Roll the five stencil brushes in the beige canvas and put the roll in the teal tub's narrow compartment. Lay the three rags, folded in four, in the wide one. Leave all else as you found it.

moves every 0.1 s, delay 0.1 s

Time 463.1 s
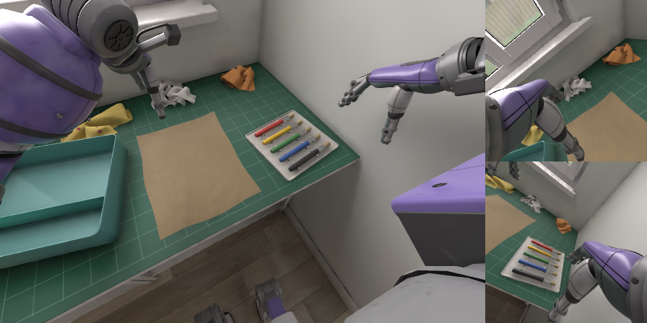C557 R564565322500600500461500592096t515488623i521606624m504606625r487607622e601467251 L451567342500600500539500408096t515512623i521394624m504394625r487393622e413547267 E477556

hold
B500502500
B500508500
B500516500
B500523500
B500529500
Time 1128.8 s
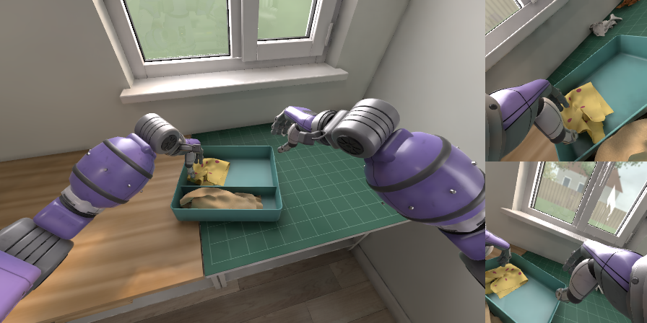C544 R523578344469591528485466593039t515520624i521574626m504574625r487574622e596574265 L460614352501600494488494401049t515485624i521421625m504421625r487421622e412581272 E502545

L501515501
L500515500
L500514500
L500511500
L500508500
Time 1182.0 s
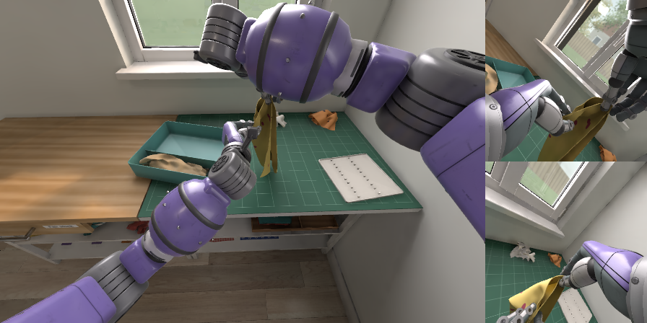C544 R520557366525595520559469574000t515540626i521554627m503552626r487547621e558527301 L510576361565526571574500433002t515467624i521450625m504449626r487449622e444598269 E502545

Lt500494500
hold
Lt501485495i499509497m501505497
Lt503472489i498516493m501509495
Lt504464482i497522489m501512493
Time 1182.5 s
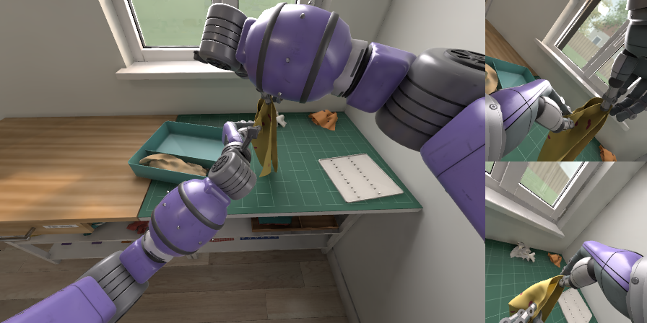C544 R520557366525595520559469574000t515540626i521554627m503552626r487547621e559527301 L510576361565526571574500433000t515465625i522450626m504452627r487453622e444598269 E502545

Li497522489
hold
hold
hold
hold
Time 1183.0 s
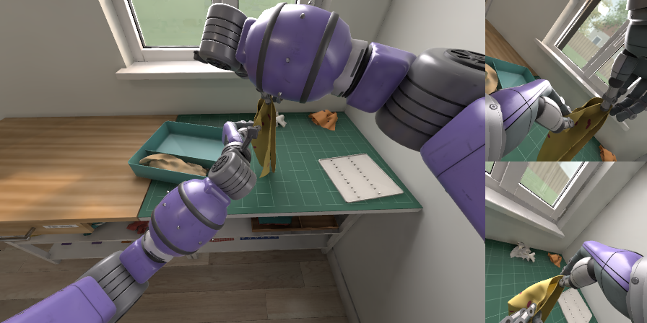C544 R520557366525595520559469574000t515540626i521554627m503552626r487547621e559527301 L510576361565526571574500433000t516464625i522450626m506452626r487453622e444598269 E502545

hold
hold
hold
hold
hold
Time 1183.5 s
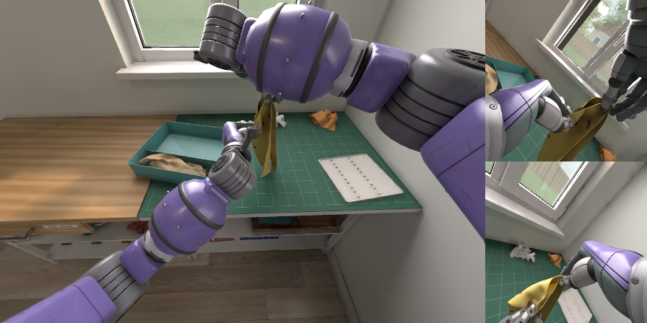C544 R520557366525595520559469574000t515540626i521554627m503552626r487547621e559527301 L510576361565526571574500433000t516464625i522450626m506452626r487453622e444598269 E502545

hold
R501499498500497501500 L500499499500502500500
R502499497501494502500 L500498498500505500500
R504498495502492504500 L500497498499507501500
R504498493502489505500 L500496497499509501500
R504498492502487505500 L499495497499510501500
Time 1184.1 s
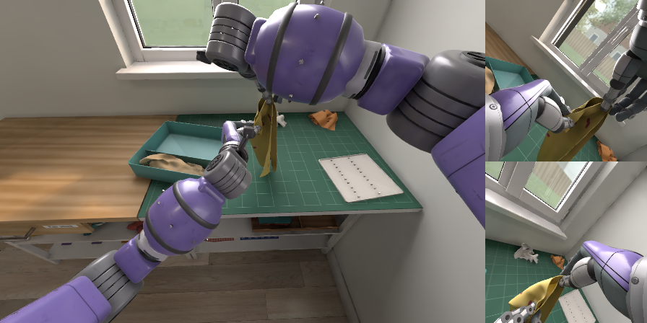C544 R520557365521595523555469578000t515540626i521554627m503552626r487547621e564528300 L510576360569527567570500428000t516464625i522450626m506452626r487453622e441597270 E502545

R505498492502487504500 L499495497499511501500
R505497492502488505500 L500495497499510501500e479489506
R504498492502488505500 L500496497499510501500e479489506
R505498493502487505500 L500496497500511501500
R505498493502487505500 L499496497499511502500
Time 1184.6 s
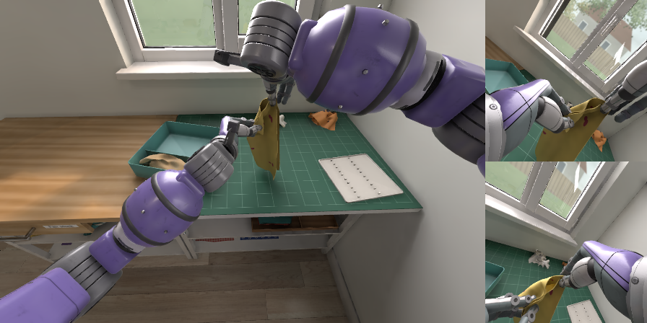C545 R519555361506595530537470588000t515540626i521554627m503552626r487547621e576529296 L507573357579529555557500418000t516464625i522450625m506452626r487453622e429592270 E502545

R505497493502487505500 L498494497499510502500
R504497493502487506500 L498493498498509503500
R503497494501488506500e524503486 L497492498497509506500
R503497494501488507500e523502485 L496490498497509509500
R503498494501488507500 L495488498497508510500
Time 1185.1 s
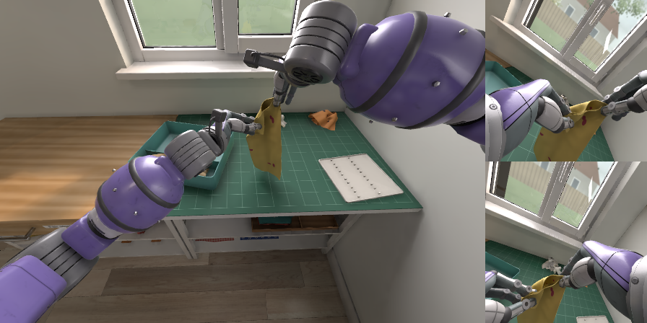C544 R524554358490594533520470593000t515540626i521554627m503552626r487547621e592533289 L510571356586535538541500409000t516464625i522450625m506452626r487453622e422585276 E502545

R504498494501488507500 L495488498497508510500
R504497494500488507500 L495489498496508510500
R503497494500488507500 L495489498496508510500
R502498495500490507500 L495489499498507510500
R502498496501492506500 L496489499499507511500
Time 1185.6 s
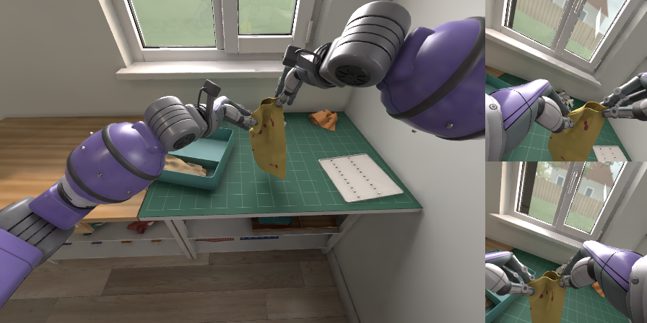C544 R524553355472591530503470595000t515540626i521554627m503552626r487547621e602535281 L507566354582552523527501404000t516464625i522450625m506452626r487453622e415572283 E502545

R501498497501495503500 L497490499502506511500
R500499498500498501500 L497489499504505512500e496480509
L498489499505505512500
R500499499500500501500 L498490499505505512500
R500499498 L498491499505505512500
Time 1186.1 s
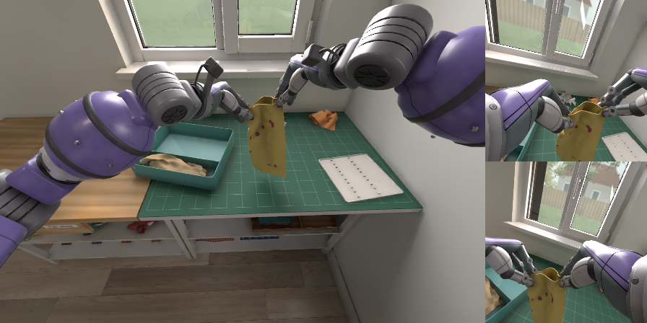C544 R524552353465589528497469595000t515540626i521554627m503552626r487547621e605537278 L505560354572567518516509402000t516464625i522450625m507452626r487453622e413562288 E502545

R499499498500500501500 L498490498506505512500
R499499498 L498490499506505512500
R499499498 L498490499505504512500
R500499498500500501500 L499490499505504512500
R499499498 L499490498506505511500
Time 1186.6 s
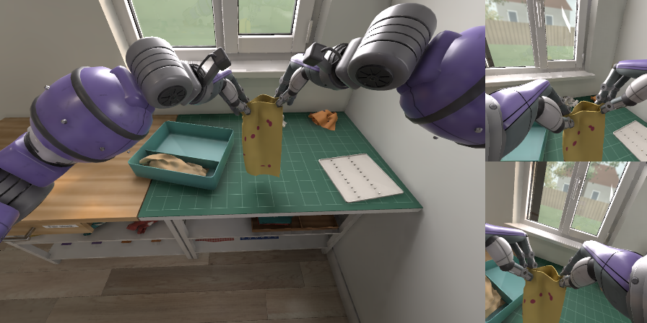C544 R524551352463589528498469595000t515540626i521554627m503552626r487547621e605537278 L504556353558579520504521402000t516464625i522450625m507452626r487453622e414555291 E502545

R499499498500499501500 L499491498506505512500
L498491499505504512500
R500500499 L499492499504504509500
L500494499503503506500
hold
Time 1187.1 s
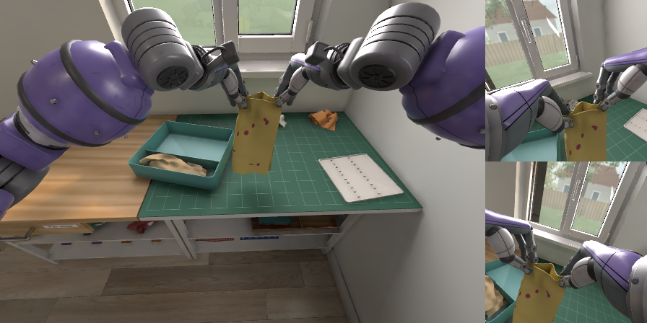C544 R524551351462588528497469595000t515540626i521554627m503552626r487547621e606537277 L503551352543587524492530405000t516464625i522450625m507452626r487453622e414548294 E502545

hold
L500500500500500501500
hold
hold
hold
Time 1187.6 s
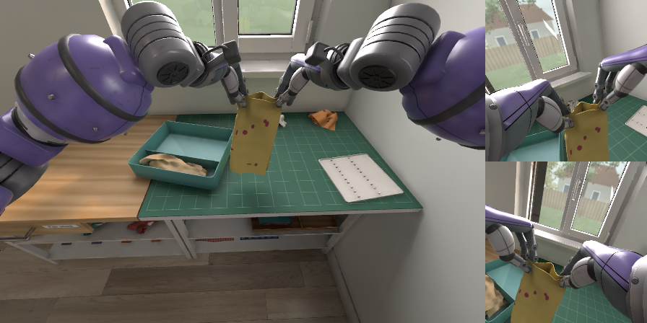C544 R524551351462588528497469595000t515540626i521554627m503552626r487547621e606537277 L502551352540588524489531405000t516464625i522450625m507452626r487453622e415547294 E502545

hold
hold
hold
hold
hold
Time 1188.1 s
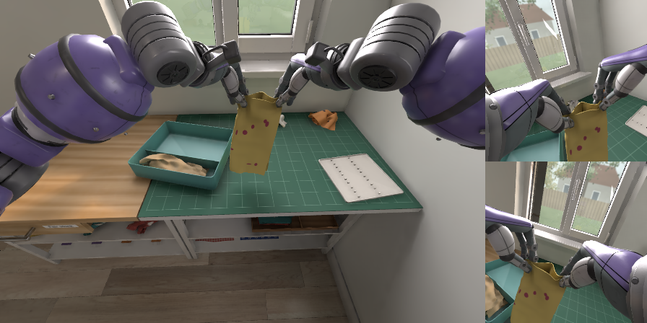C544 R524551351462588528497469595000t515540626i521554627m503552626r487547621e606537277 L502551352540588524489531405000t516464625i522450625m507452626r487453622e415547294 E502545

hold
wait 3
R498496500 L497497500
R495491500 L495493500
R491485500 L491487500
R488483500 L488484501e491489497
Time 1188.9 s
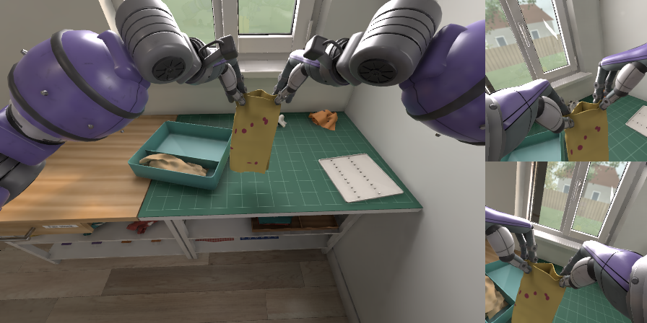C544 R522549351462588528497469595000t515540626i521554627m503552626r487547621e605536278 L501549352540588524489531405000t516464625i522450625m507452626r487453622e414547294 E502545

R485485501 L485486501e489489495
R483488502501500501500 L482489501501499501500
R480493503501499501500 L479493502502499502500
R479496503502499501500e487497511 L478497502502499502500
R478498503502499501500e486497511 L477499503502498503500
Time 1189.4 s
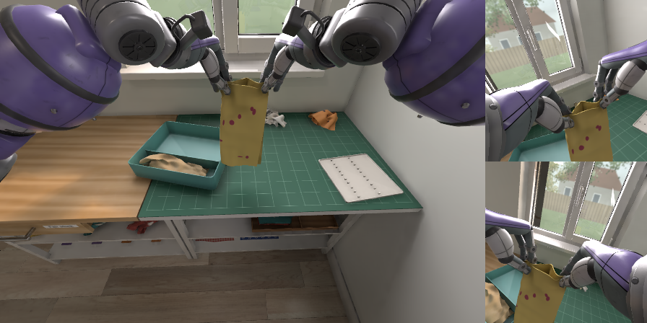C545 R510542352460588528496468595000t515540626i521554627m503552626r487547621e597532284 L489542352538589527491532406000t516464625i522450625m506452626r487453622e406542289 E502545

R478499503502499501500e485499511 L477500503502498503500
R478499503502499501500e486501510 L478499502502498503500
R477499503502499501500e485501510 L477500502502498502500
R477499503502499501500 L476499503502499502500
R478499503502499501500 L477500503502499502500
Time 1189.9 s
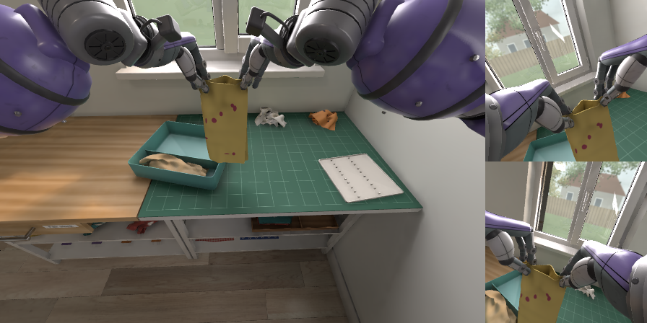C544 R502541354459586531496465593000t515540626i521554627m503552626r487547621e591532289 L480543355533589531492536407000t516464625i522450625m506452626r487453622e402542286 E502545

R483500503502499501500 L482500502502499502500
R488500502 L488499501502499502500
R494500501 L494499501
L498500500
hold
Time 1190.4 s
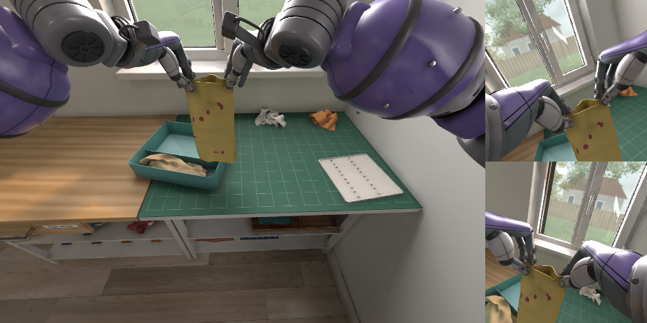C544 R495542355458585532495463593000t515540626i521554627m503552626r487547621e585533293 L473543356531589534492538408000t516464625i522450625m506452626r487453622e397542281 E502545

hold
hold
hold
B501502499
B501506498
